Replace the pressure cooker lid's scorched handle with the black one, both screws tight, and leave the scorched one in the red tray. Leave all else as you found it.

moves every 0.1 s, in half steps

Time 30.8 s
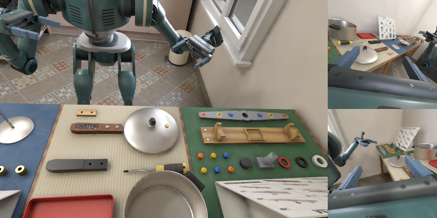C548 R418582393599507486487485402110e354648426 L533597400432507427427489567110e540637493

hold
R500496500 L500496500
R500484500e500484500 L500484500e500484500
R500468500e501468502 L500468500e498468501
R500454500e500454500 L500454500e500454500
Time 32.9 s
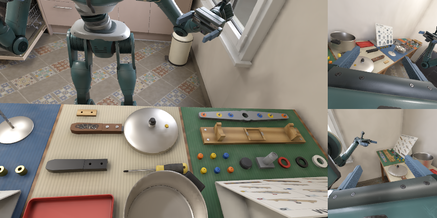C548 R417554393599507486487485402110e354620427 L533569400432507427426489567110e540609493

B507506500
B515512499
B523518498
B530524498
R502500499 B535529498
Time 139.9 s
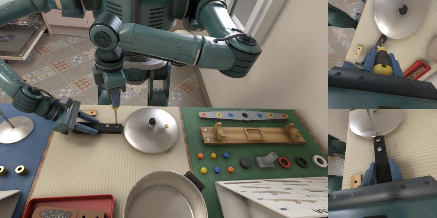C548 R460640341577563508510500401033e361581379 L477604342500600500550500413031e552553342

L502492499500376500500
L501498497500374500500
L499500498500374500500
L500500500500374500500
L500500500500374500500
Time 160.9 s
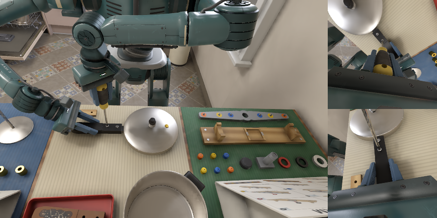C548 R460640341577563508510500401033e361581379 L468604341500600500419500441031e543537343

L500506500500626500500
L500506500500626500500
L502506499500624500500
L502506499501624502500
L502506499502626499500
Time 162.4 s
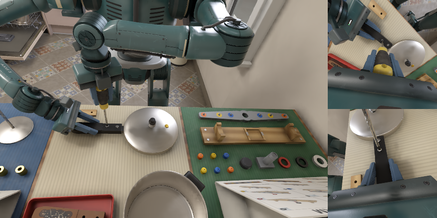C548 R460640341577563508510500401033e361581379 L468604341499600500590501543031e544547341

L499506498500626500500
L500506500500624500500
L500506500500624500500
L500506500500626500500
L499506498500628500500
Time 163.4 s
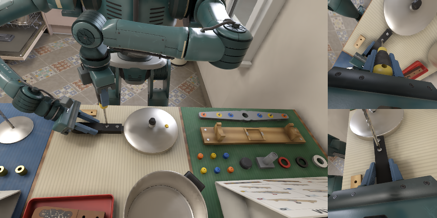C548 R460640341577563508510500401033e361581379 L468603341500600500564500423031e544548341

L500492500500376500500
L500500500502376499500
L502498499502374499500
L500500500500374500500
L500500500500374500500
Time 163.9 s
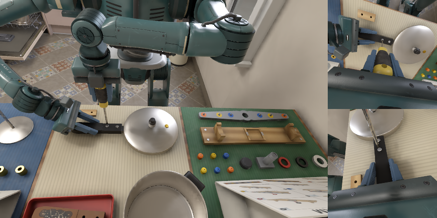C548 R460640341577563508510500401033e361581379 L468602341500600501599500513031e544545342

L500500500500374500500
L500500500500374500500
L500500500500374500500
L500500500500374500500
L500500500500376500500
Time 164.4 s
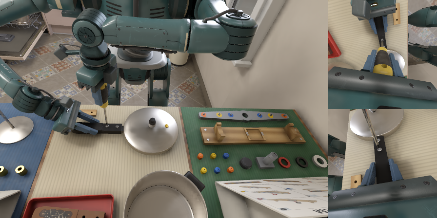C548 R460640341577563508510500401033e361581379 L468603341499600501521500598031e544543342

L500500500500376500500
L500500500500374500500
L500500500500374500500
L500500500502374499500
L500498500502374499500
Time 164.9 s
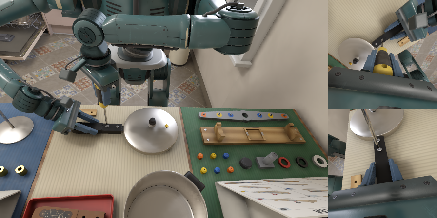C548 R460640341577563508510500401033e361581379 L468603341499600501421499561031e544540342

L499498498499374498500e495476504
L499502498499374498500
L500510500500374500500
L502518499500390500500
L500514500500474500500
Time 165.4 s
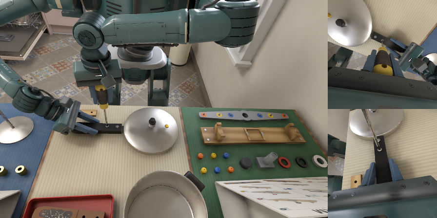C548 R460640341577563508510500401033e361581379 L468604341499600500406500465031e543536343

L500508500500564500500
L500506500500616500500
L502506499500626500500
L502506499500628500500
L500506500500630500500
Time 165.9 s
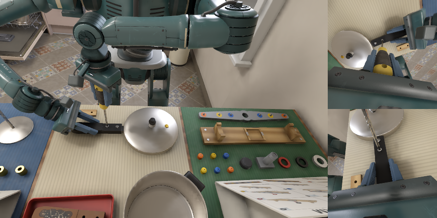C548 R460640341577563508510500401033e361581379 L468604341499600500420500560031e543539342

L500506500500630500500
L500506500500628500500
L502506499502628499500
L502506499502628499500
L502506499500628500500
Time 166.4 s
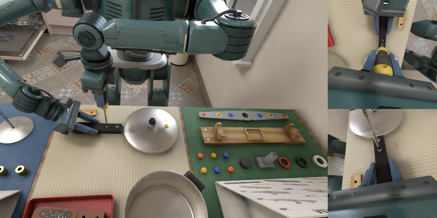C548 R460640341577563508510500401033e361581379 L468605341499600500519500598031e544543342

L500506500500628500500
L500506500500628500500e497508499
L499506498502630499500
L500506500500630500500
L500506500500628500500
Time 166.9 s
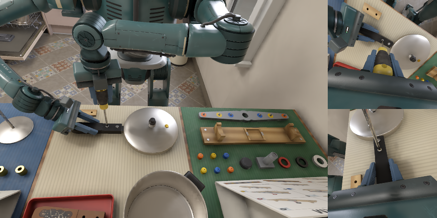C548 R460640341577563508510500401033e361581379 L468605341500600501593500535031e544545342

L500506500500628500500
L499506498500630500500
L500506500500630500500
L500506500500628500500
L500506500500628500500
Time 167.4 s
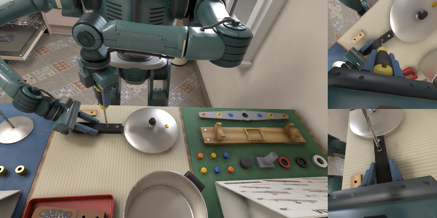C548 R460640341577563508510500401033e361581379 L468605341500600500565500424031e544547341

L499506498500620500500
L499506498500580500500
hold
L500506500500508500500
hold
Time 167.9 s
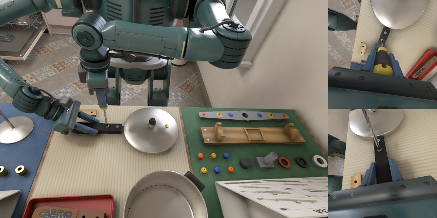C548 R460640341577563508510500401033e361581379 L468605341500600500524500403031e543548341

hold
L502496499500452500500
L501488497500402500500
L499486498500376500500
L500492500500374500500e503486501
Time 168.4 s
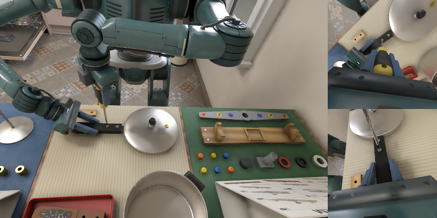C548 R460640341577563508510500401033e361581379 L468603341500600500579500438031e543547341

L500498500500374500500e503486501
L500500500501374502500
L500500500501374502500
L500500500500374500500
L500500500502374499500
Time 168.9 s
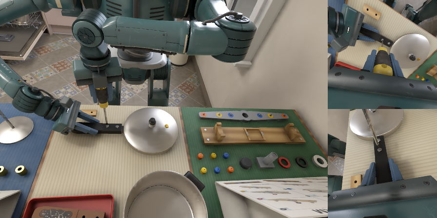C548 R460640341577563508510500401033e361580379 L468603341499600501590500544031e544544342

L500500500500374500500
L501500497500374500500e499482503
L500500500500374500500
L500500500500374500500
L500498500500376500500
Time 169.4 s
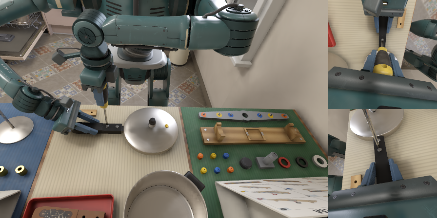C548 R460640341577563508510500401033e361581379 L468603341499600500499500600031e544540342

L500500500500374500500
L500500500500374500500
L500500500500374500500
L500500500500374500500
L500500500502374499500e493476505
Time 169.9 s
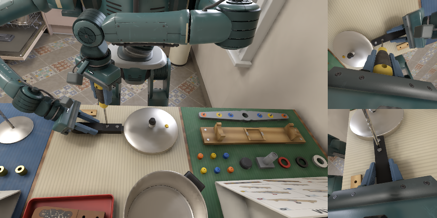C548 R460640341577563508510500401033e361581379 L468603341499600500409499542031e543537343

L500502500502376499500
L499510498500374500500
L500518500500390500500
L500514500500474500500
L500506500500566500500
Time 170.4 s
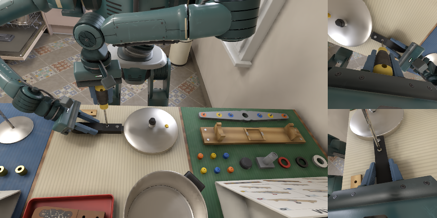C548 R460640341577563508510500401033e361581379 L468605341499600500405499470031e542533344

L500506500500616500500
L500506500500626500500
L500506500500628500500
L500506500500628500500
L502506499500628500500
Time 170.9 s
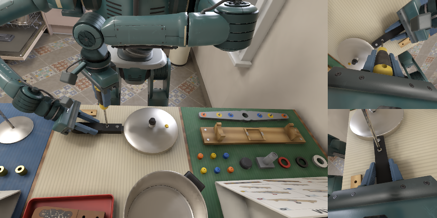C548 R460640341577563508510500401033e361581379 L468605341499600500435500576031e543538343

L502506499502628499500
L502506499502630499500
L500506500500630500500
L502506499500628500500
L502506499502628499500
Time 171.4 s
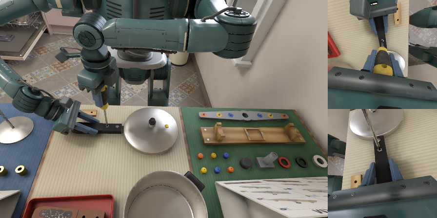C548 R460640341577563508510500401033e361581379 L468605341499600500541500591031e543542342

L501506497502628499500
L500506500500628500500
L500506500500630500500
L500506500500630500500
L499506498502628499500e502508499
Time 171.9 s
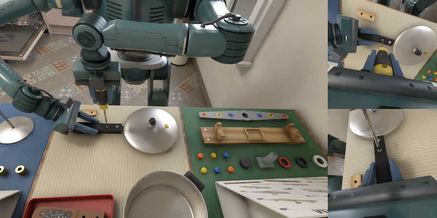C548 R460640341577563508510500401033e361581379 L468605341500600500600500502031e544545342

L500506500500628500500
L500506500500628500500
L500506500500628500500
L501506497502628499500
L502504499500612500500
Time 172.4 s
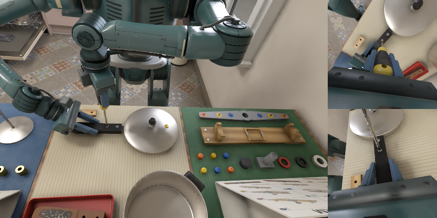C548 R460640341577563508510500401033e361581379 L468605341500600500556500417031e543547341

L502496499500530500500
L500488500500438500500
L499486498502388499500
L499492498500376500500e501482502
L500498500500374500500
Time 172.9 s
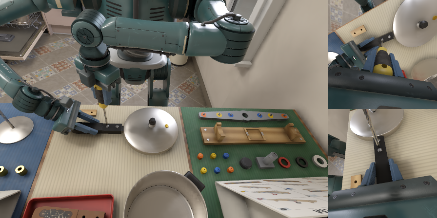C548 R460640341577563508510500401033e361581379 L468603341500600500591500458031e543545342

L500500500500374500500
L502500499500374500500
L502500499500374500500
L500500500500374500500
L500500500500374500500
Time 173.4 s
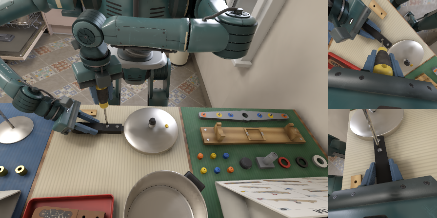C548 R460640341577563508510500401033e361581379 L468603341500600501584500554031e544542342

L500500500500374500500
L500500500500374500500e497480503
L500500500500374500500
L500500500500376500500
L500498500500376500500
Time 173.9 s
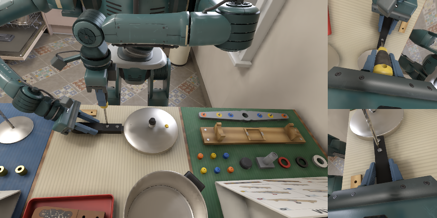C548 R460640341577563508510500401033e361581379 L468603341499600500477500597031e543538343

L500500500500374500500
L500500500500374500500
L500500500500374500500
L500498500500374500500
L499502498500374500500e490474507
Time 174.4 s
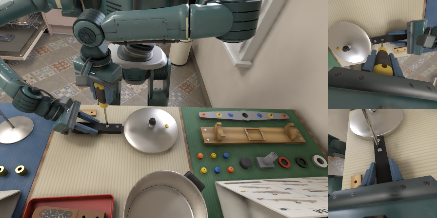C548 R460640341577563508510500401033e361581379 L468603341499600500402499521031e543533344

L499510498500374500500
L500518500502382499500
L500514500500424500500
L500506500500470500500
hold
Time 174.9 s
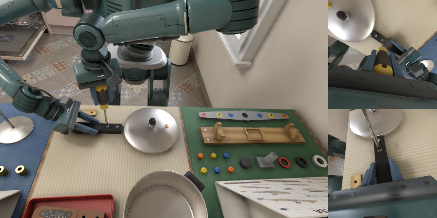C548 R460640341577563508510500401033e361581379 L468605341499600500411499455031e541530345

hold
L500506500500550500500
L500508500500602500500
L500508500500626500500
L500508500500628500500
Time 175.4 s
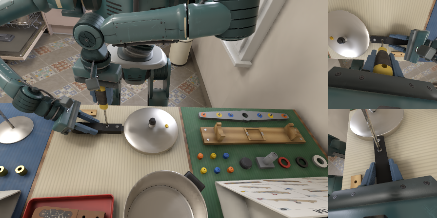C548 R460640341577563508510500401033e361581379 L468605341500600500402500519031e542533344

L502508499500628500500
L502508499502628499500
L502508499502628499500
L500508500500628500500
L502508499500628500500
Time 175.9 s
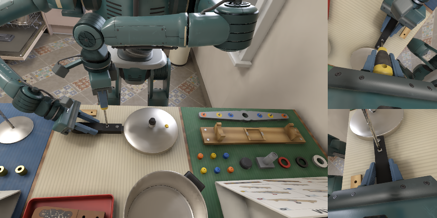C548 R460640341577563508510500401033e361581379 L468605341499600500464500593031e543538343

L502506499502628499500
L502506499502630499500e501516497
L502506499500630500500
L500508500500628500500
L500508500502628499500
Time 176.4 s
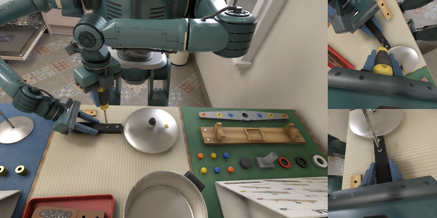C548 R460640341577563508510500401033e361581379 L468605341499600500576500565031e543541342

L500506500502628499500
L502506499502630499500
L502506499500630500500
L502506499500628500500
L500506500502628499500
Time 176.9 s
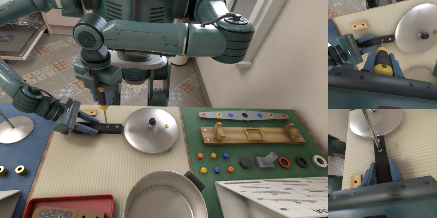C548 R460640341577563508510500401033e361581379 L468605341499600500591501459031e544545342

L499506498502628499500e502506499
L500506500500628500500
L500506500500612500500
L500496500500530500500
L501488497502438499500
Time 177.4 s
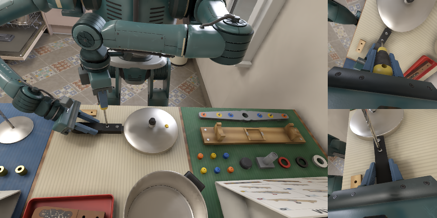C548 R460640341577563508510500401033e361580379 L468605341500600500546500411031e543546342

L502486499500386500500
L500492500500376500500
L500498500500376500500
L499500498500374500500
L499500498500374500500e499482503
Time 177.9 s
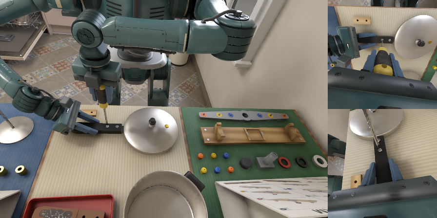C548 R460640341577563508510500401033e361580379 L468603341500600501599500489031e543543342

L500500500500374500500
L500500500500374500500
L500500500500374500500
L500500500500374500500
L502500499500374500500
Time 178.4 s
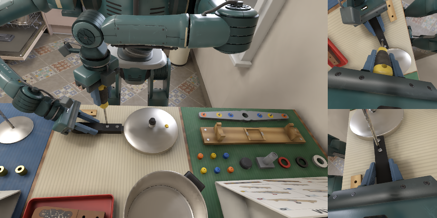C548 R460640341577563508510500401033e361581379 L468603341499600501542500591031e543539342

L500500500500374500500
L500500500500374500500
L500500500500374500500e498476505
L500500500500374500500
L500500500500374500500
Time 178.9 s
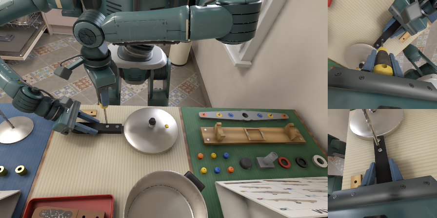C548 R460640341577563508510500401033e361581379 L468603341499600500436499577031e543534343

L500500500500374500500
L500498500500376500500
L500500500502374499500
L500510500502374499500e488476507
L499518498500390500500
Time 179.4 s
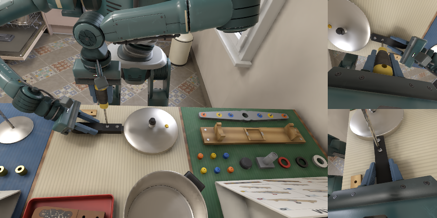C548 R460640341577563508510500401033e361581379 L468605341499600500403499477031e541529345

L499516498500474500500
L500506500500566500500
L500508500500616500500
L500508500500626500500
L502508499500628500500
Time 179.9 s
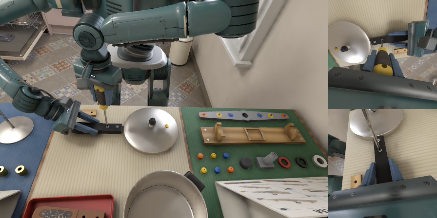C548 R460640341577563508510500401033e361581379 L468605341499600500409500541031e541531344

L502506499500628500500
L502506499500628500500
L502508499500630500500
L502508499500630500500
L502508499500628500500
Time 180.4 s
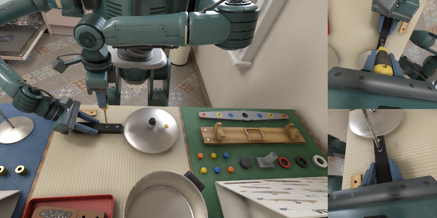C548 R460640341577563508510500401033e361581379 L468605341499600500497500600031e543537343

L500506500500628500500
L499506498502628499500e501514497
L499506498502628499500
L502506499500628500500
L502506499501630502500
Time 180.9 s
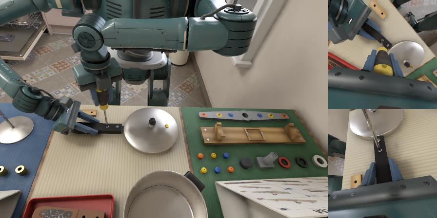C548 R460640341577563508510500401033e361581379 L468605341500600500583500556031e543541342

L502508499500630500500
L500508500500628500500
L500508500500628500500
L499506498500628500500
L499506498500628500500
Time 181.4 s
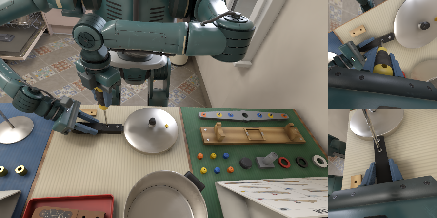C548 R460640341577563508510500401033e361581379 L468605341500600500586500449031e543544342

L500506500500630500500
L500506500500620500500
L500506500500578500500
L501506497502532499500
hold
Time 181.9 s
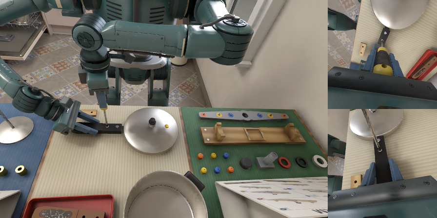C548 R460640341577563508510500401033e361581379 L468605341500600500525500403031e543546342

hold
L500496500500452500500e503490501
L500488500500402500500
L500486500500378500500
L502492499500376500500
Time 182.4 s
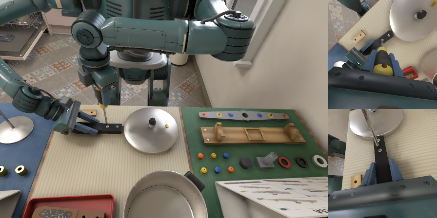C548 R460640341577563508510500401033e361581379 L468603341500600501579500438031e543543342

L502498499500374500500
L500500500500374500500
L500500500500374500500e499482503
L499500498500374500500
L499500498500374500500
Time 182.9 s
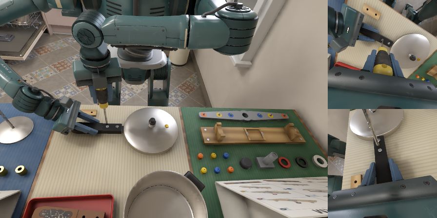C548 R460640341577563508510500401033e361581379 L468603341500600501590500544031e543540342

L500500500500374500500
L500500500500374500500
L500500500500374500500
L502500499500374500500e498476505
L500500500500374500500
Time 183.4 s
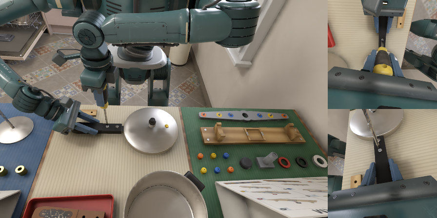C548 R460640341577563508510500401033e361581379 L468603341499600501510500599031e543536343

L500500500500374500500
L500500500500374500500
L500498500500376500500
L500500500500376500500
L500500500502374499500e491472508
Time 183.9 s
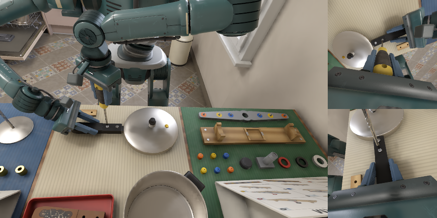C548 R460640341577563508510500401033e361581379 L468603341499600500409499543031e542530344

L500502500502374499500
L500510500500374500500
L500518500499388498500
L499514498500464500500
L500506500502546499500
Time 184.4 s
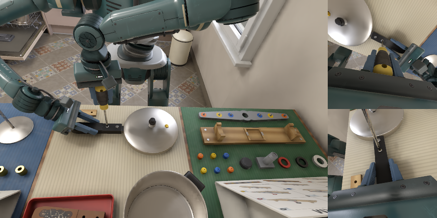C548 R460640341577563508510500401033e361581379 L468605341499600500404499473031e539525346

L500508500500592500500
L500506500500602500500
L502506499500604500500
L502506499500604500500
L502508499500604500500
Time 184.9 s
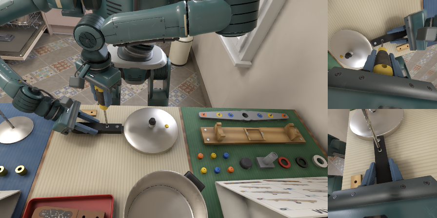C548 R460640341577563508510500401033e361581379 L468605341499600500417499556031e541531344

L502508499500604500500
L502508499500604500500
L500508500500600500500
L500508500500568500500
L500508500500532500500
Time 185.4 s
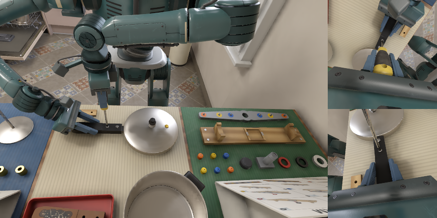C548 R460640341577563507510500400033e361580380 L468605341499600500471500596031e542535343

hold
hold
R500504500500498500513 L502486499500500500500
L504468500501494502500
R502500499 L523456503497504512500e548476510
